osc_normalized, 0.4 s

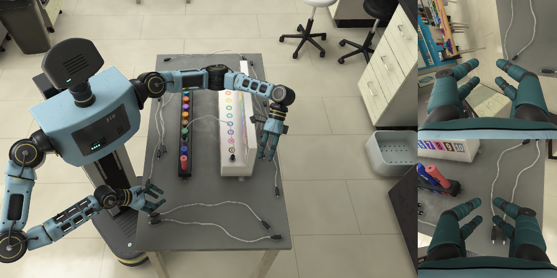R 327 44 122, 26 72 -64, 91 -41 -8, 19, tips 19 -17 131, 19 18 131, -19 17 131, -19 -17 131. L 527 397 310, 39 -69 -62, -32 53 -79, 28, tips 19 22 131, 19 -22 131, -19 -22 131, -19 22 131. Base. Camera 876 -171 1306, -44 38 -82, 65 76 0

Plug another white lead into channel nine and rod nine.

[0.001, -0.001, 0.000, 0.000, 0.000, 0.000, 0.66, 0.000, 0.000, 0.000, 0.000, 0.000, 0.000, 0.000, 0.000, 0.000, 0.000, 0.000, 0.000, 0.002, -0.001, -0.001, 0.000, 0.000, 0.000, 0.51, 0.000, 0.000, 0.000, 0.000, 0.000, 0.000, 0.000, 0.000, 0.000, 0.000, 0.000, 0.000, 0.118, 0.067, -0.236]
